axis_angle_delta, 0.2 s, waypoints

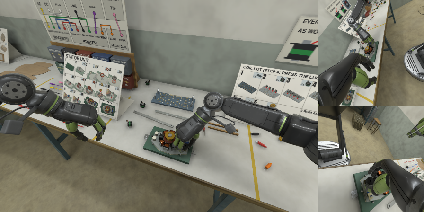R 447 -68 865, 1 1 -100, -51 86 0, 31, tips 15 24 124, 23 70 125, 7 70 125, -10 40 66, -21 39 59. L 360 253 1005, -1 1 -100, -36 93 1, 24, tips 15 -27 124, 24 -66 125, 6 -66 126, -10 -41 66, -21 -39 60. Base. Head 6 41. Camera 106 9 1382, 75 7 -66, 10 -100 0

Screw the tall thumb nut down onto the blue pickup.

right position: -0.1 0.1 -0.1; rotation: -0.01 -0.01 1.00 26.0; gripper: 3.2; thumb: -0.1 0.0 0.0; index: 0.0 0.0 0.0; middle: -0.1 0.0 0.0; ring: 0.0 0.0 0.0; little: 0.0 -0.1 0.1
left position: 0.0 0.0 0.0; gripper: 2.4; thumb: 0.0 0.1 0.0; ring: 0.0 0.0 -0.1; little: 0.0 0.0 0.0
base: 0.0 0.0 0.0
head: 0.1 0.0
